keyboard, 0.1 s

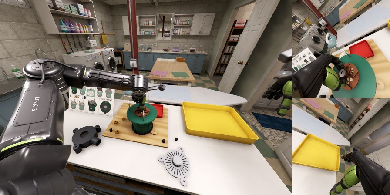R 470 214 290, 0 100 -1, 50 1 87, 96, tips 15 -12 123, 21 106 124, 4 106 125, -13 107 122, -28 104 102. L -27 369 465, -1 100 0, 13 0 -99, 33, tips 15 -23 124, 24 -70 125, 6 -71 125, -10 -40 66, -22 -39 59. Base. Camera 1423, 0 55 84, 100 0 0

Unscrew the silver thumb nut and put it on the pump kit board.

L> s1 e10
